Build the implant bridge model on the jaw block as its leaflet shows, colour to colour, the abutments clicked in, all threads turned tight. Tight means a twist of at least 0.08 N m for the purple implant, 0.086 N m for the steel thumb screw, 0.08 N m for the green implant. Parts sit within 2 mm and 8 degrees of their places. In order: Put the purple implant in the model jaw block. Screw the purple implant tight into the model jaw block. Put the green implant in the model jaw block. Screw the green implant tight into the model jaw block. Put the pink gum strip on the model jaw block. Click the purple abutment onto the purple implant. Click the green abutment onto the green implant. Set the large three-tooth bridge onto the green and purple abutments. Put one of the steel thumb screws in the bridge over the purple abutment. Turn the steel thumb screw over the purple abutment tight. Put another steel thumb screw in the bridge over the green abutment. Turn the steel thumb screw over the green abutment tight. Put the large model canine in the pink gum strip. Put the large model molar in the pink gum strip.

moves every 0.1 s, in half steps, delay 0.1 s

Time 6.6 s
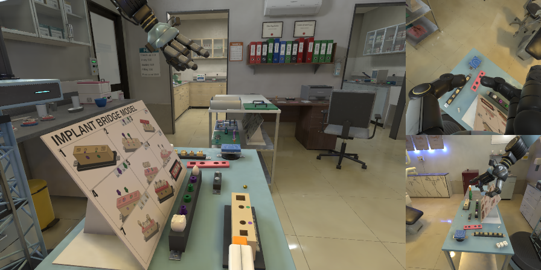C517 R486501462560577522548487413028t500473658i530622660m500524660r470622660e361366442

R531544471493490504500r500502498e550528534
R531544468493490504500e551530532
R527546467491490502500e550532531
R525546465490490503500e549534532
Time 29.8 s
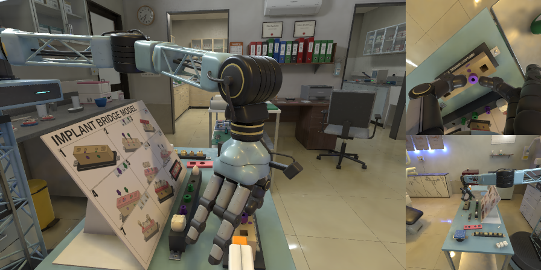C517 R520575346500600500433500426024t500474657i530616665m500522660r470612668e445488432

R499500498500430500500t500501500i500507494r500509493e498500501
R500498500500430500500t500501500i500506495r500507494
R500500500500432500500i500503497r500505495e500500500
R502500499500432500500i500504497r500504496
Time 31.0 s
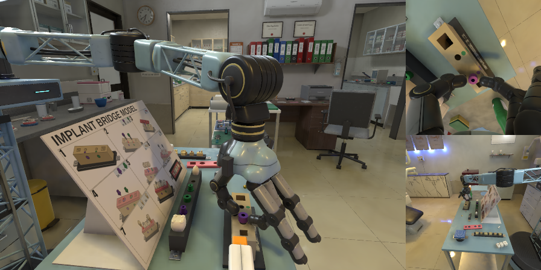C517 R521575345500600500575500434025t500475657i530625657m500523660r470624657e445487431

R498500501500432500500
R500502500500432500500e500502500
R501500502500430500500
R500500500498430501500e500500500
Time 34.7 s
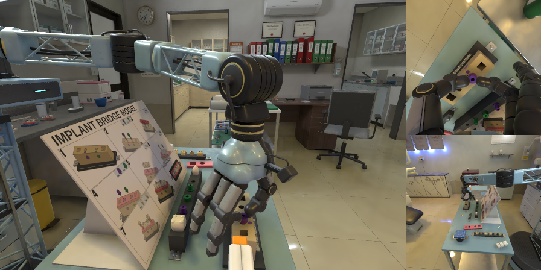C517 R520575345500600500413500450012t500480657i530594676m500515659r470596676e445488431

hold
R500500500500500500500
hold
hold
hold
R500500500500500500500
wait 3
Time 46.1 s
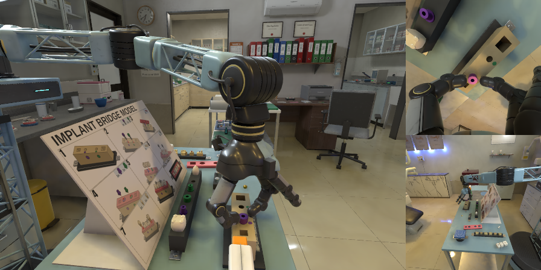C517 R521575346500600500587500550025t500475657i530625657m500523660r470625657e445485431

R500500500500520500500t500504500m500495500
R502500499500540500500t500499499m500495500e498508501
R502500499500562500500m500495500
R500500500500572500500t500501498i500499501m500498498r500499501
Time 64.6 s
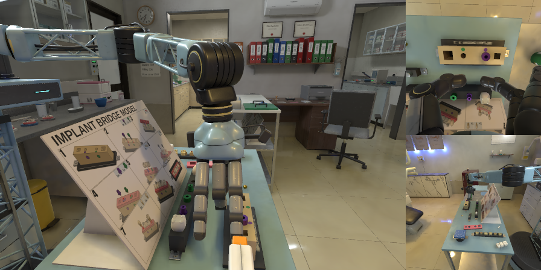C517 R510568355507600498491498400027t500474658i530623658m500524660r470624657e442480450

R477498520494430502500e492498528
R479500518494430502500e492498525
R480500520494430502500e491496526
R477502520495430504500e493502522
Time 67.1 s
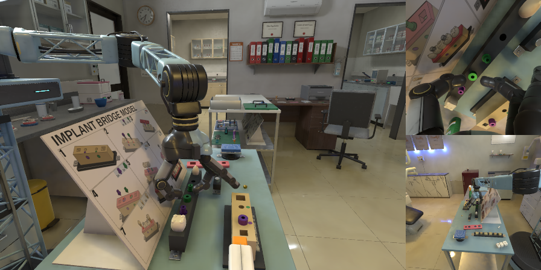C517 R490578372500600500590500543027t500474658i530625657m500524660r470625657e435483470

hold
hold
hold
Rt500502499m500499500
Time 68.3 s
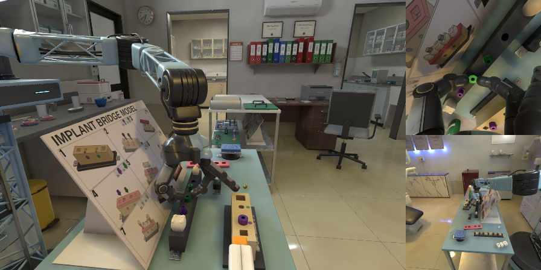C517 R490580372500600500590500543014t500479658i530625657m500516660r470625657e435484470

Rt500504498i500494505m500495497r500495504
R500498500i500493505m500496498r500493505
R500484500i500494505r500493505
R500466500i500495504
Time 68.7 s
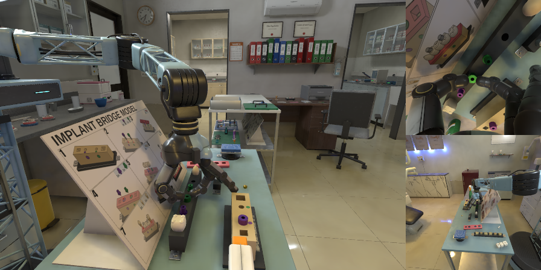C517 R490579372500600500590500543013t500479657i530619662m500515659r470619661e435484470

R500458500t500503499i500496503m500496499r500497503e500480506
R499460498t500504499i500496503m500495499r500496503
R499476498i500495503m500494498r500495504
Rt500505498i500495503m500493497r500494504
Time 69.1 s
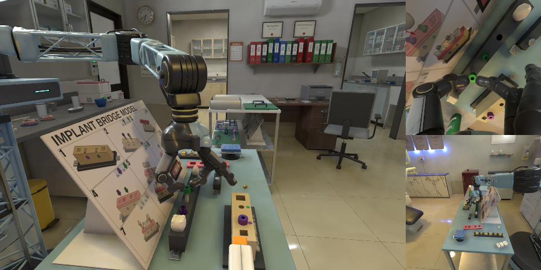C517 R490572372500600500590500543011t500480658i530613666m500515660r470614666e434480471

R500498500t500506497i500495503m500491496r500494504
Rt500507497i500495503m500491495r500495503
R502498499500498500500i500494503m500490495r500495503
R506486498500490500500t500508496i500494503m500489494r500495502
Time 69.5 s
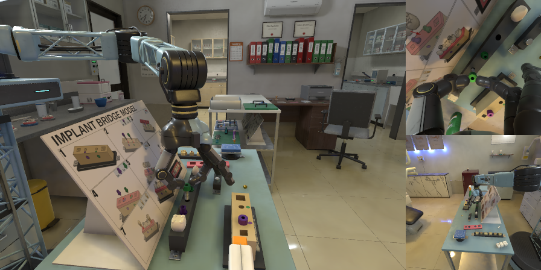C517 R490571372500600500590500543011t500480658i530607670m500515660r470607670e434479471

R515472495500478500500i500495503m500488494r500495503e503488492
R528468489500458500500t500509495i500495503m500487493r500495503e507490484
R541472483500442500500i500495503r500495503e512490471
R551478480500434500500e516492463
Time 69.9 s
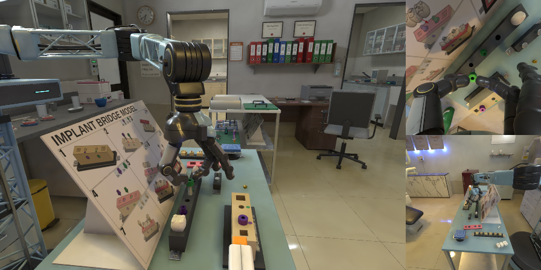C517 R493566371500600500581500559011t500481658i530600674m500515660r470601674e435477469

R553482479500430500500i500497502r500497501e516494460
R552486481502428499500e516494457
R551492480502426499500i500498501r500498501e516498454
R553494479500426500500e513500457
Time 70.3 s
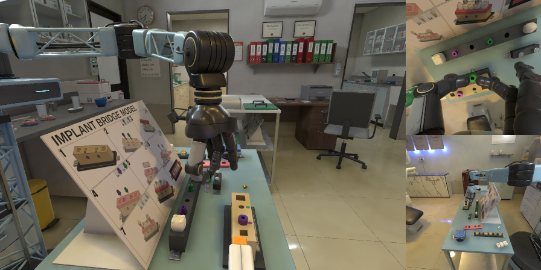C517 R504562367500600500541500591011t500481658i530596676m500515660r470596676e439476460

R554498480499428498500e513502457
R554504480500432497500e515504450
R551510480502438499500e512510450
R539516485500454497500
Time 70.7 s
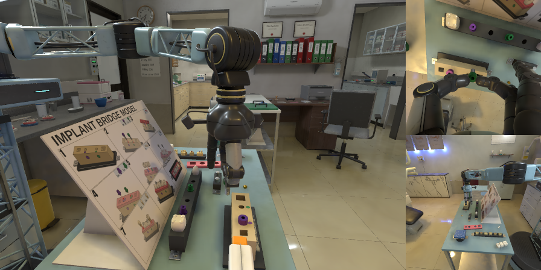C517 R516562362499600500488500599011t500481658i530595677m500515660r470595676e442477449

R525520492500472497500
R510514497499488498500
hold
hold
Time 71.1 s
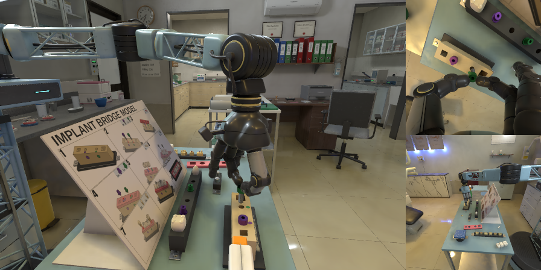C517 R522565360499600500464500593011t500481658i530595677m500515660r470595676e443479443

hold
R500500500
hold
R500504500
R500508497
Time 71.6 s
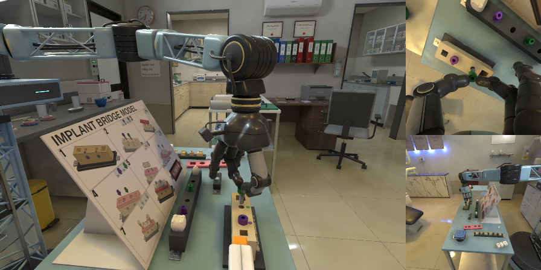C517 R522565360500600500464500593011t500481658i530595677m500515660r470595676e443479443

R500512497
R500512497
R500510500
R500510500
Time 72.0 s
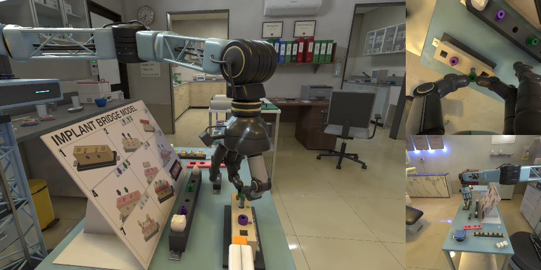C517 R522568359500600500464500593011t500481658i530595677m500515660r470595676e444480442

R500510500
R500510500e502510499
R500510500e500510500
R500512500e500508500
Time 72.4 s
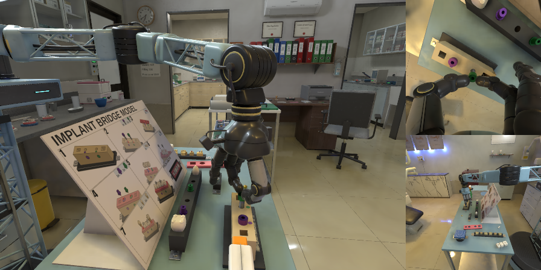C517 R522570359500600500464500593011t500481658i530595677m500515660r470595676e444481442

R499512498
R499512498
R500510500
R500510500
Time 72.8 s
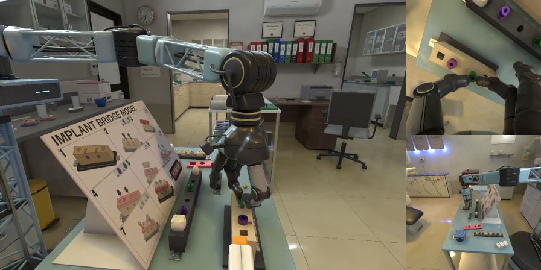C517 R522572359500600500464500593011t500481658i530595677m500515660r470595676e444483442

R500500500
hold
hold
hold
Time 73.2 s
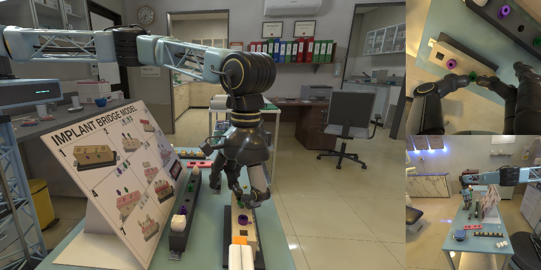C517 R522573359500600500465500593011t500481658i530595677m500515660r470595676e444482442

hold
hold
R500500500500512500500
R497500500500526500500t500508496m500487493r500499500
R497500500500546500500t500507496e500502500
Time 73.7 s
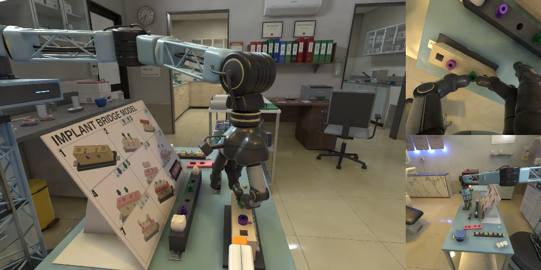C517 R522573359500600500470500596011t500481658i530595677m500515660r470595676e444482442

R497502500500566500500m500488494
R497502500502576499500
R498502501502576499500m500489494
R497502500501576502500
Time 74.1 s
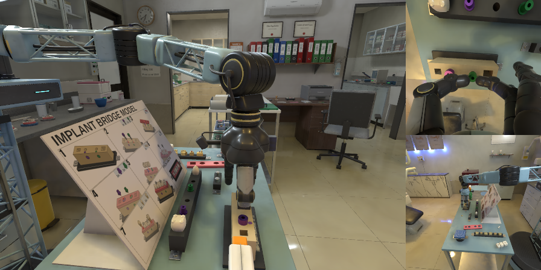C517 R522573359501600500518500598011t500481658i530595677m500515660r470594677e444482442

R498502501501576502500
R497502500500576500500
R498502501500576500500
R498502501500576500500
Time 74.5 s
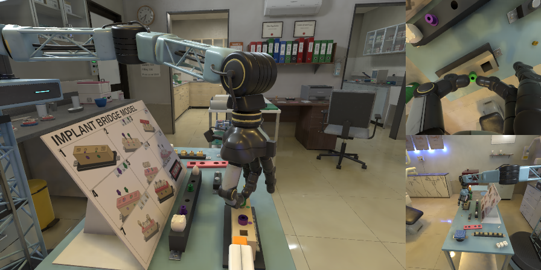C517 R523573359500600500568500573011t500481658i530595677m500515660r470594676e444480441

R498500501502576499500
R498500501500576500500
R498502501500576500500
R498502501500576500500
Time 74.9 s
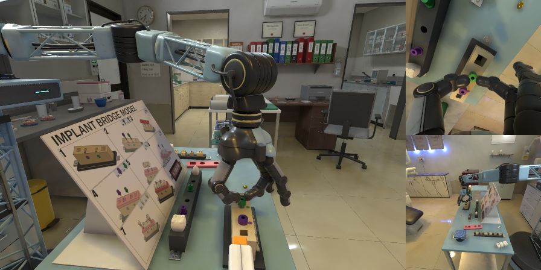C517 R523573359500600500597500525011t500481658i530595677m500515660r470594676e444479440

R498502501500576500500
R498502501500576500500
R498502501502574499500
R498500501502574499500
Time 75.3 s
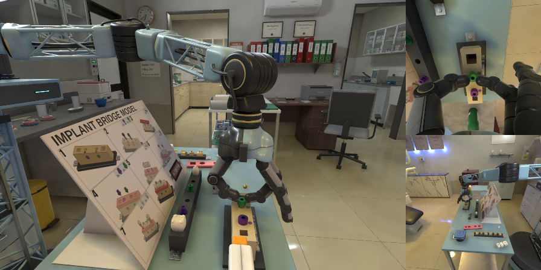C517 R522573359500600500595500469011t500481658i530595677m500515660r470594676e444478440

R498500501500576500500
R498500501500576500500
R500500503500570500500
R500500503500544500500
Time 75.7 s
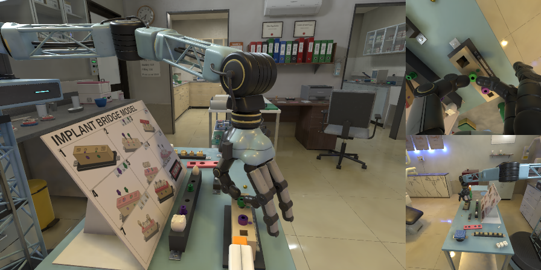C517 R522573359500600500564500423011t500481658i530595677m500515660r470594676e444477440

R500500503500516500500
hold
hold
R500500503500498500500t500503498m500494497
R500500503500496500500t500501500m500499500
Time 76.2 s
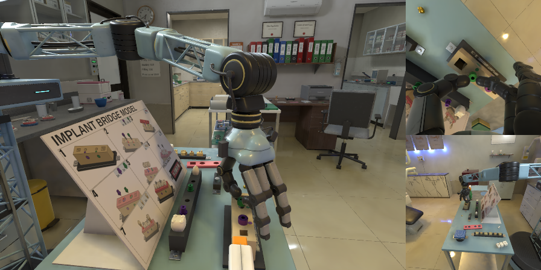C517 R522573359500600500553500415011t500481658i530595677m500515660r470594676e444477440

R500500503500494500500t500499500m500501500
R500502503500492500500
R501502502500488500500t500498500m500501500
R500500500500480500500t500498500m500502500
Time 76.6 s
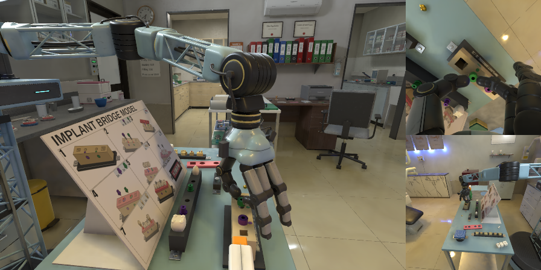C517 R522573359500600500557500418013t500480658i530595677m500516660r470594676e444477440

R500500500500460500500t500495500i500502499m500506500r500502499e498496501
R500500500500438500500t500495500i500515491m500508500r500515492
R501502502500428500500i500519489m500505500r500520489e498498501
R500500500500428500500i500519488r500520488
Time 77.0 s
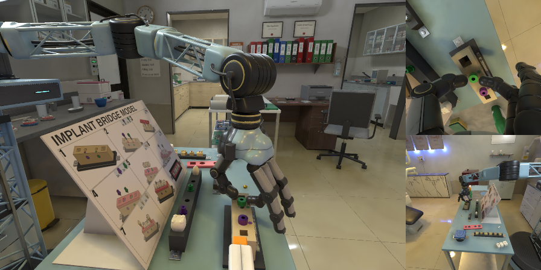C517 R522573359500600500582500443023t500476658i530603672m500522660r470603672e444475439

R500502500500428500500i500515489r500515489
R500500500500426500500i500511492r500510492e502496496
R500500500500426500500i500507494r500507494
R500500500500428500500
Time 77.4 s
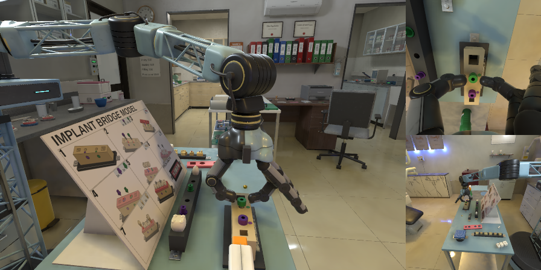C517 R522574359500600500600500495025t500475658i530622659m500523660r470622659e444474439

R500500500500428500500e497490500
R500500500498428501500i500501499
R498502501498426501500e498494501
R500500500500426500500t500501500
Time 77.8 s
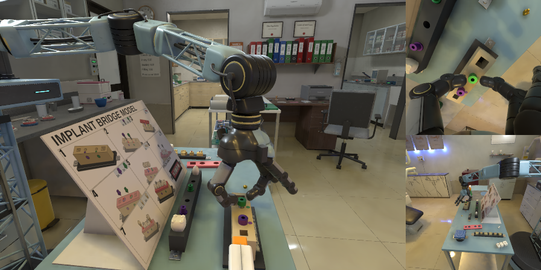C517 R522574359500600500588500548026t500474658i530624657m500523660r470624657e444472438

R499500498500428500500e499492498
R499500498500428500500
R498500501500428500500e499490498
R500500500500428500500
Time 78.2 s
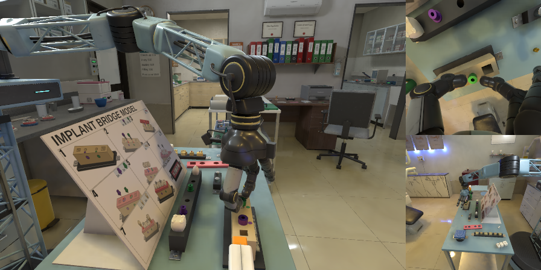C517 R522574359500600500550500587025t500475658i530624657m500523660r470624657e444470437

R498502501500428500500e499492498
R500500500500426500500
R498500501498426501500e500492497
R499500498500432500500
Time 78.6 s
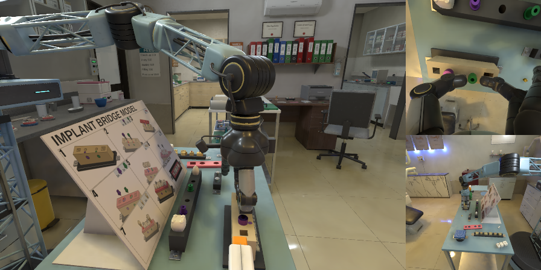C517 R522574360500600500496500600025t500475658i530624657m500523660r470624657e444468436

R500500500500458500500
hold
R498500501
hold
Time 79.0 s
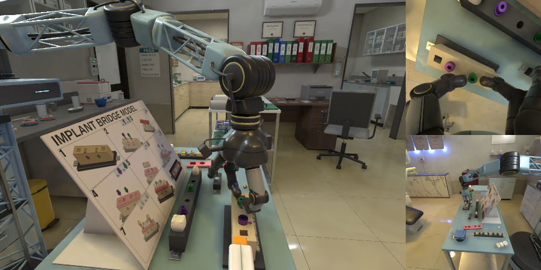C517 R522574359500600500471500596025t500475658i530624657m500523660r470624657e444466435

Rt500501500m500498500
R500502500500502500500t500505500m500495500
R500502500500504500500m500495500
R500502500500510500500t500504500m500495500
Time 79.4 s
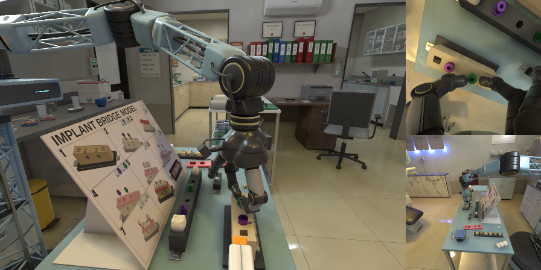C517 R522575360500600500472500596020t500477658i530624657m500520660r470624657e444466436

R500500500500520500500t500498500m500495500e501512504
R500500500500542500500t500499499m500499499
R501502502500562500500t500502498i500498502m500496497r500498501
R500500500500572500500t500505497i500495505m500493496r500493506e499514508
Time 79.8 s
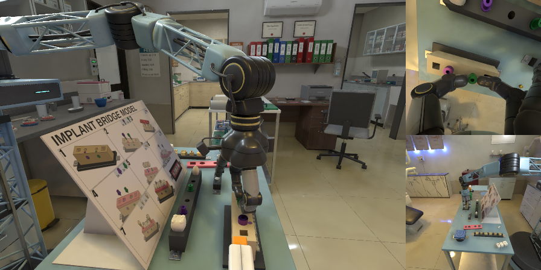C517 R522575360500600500495500600017t500477658i530624657m500517660r470624657e444468436

R500500500500574500500t500506497i500493506m500492496r500492506
R500500500500574500500t500505498i500492506r500492506
R502500499500574500500t500506498i500492506m500492497r500492506e501512502
R500500500500572500500i500492506r500492505
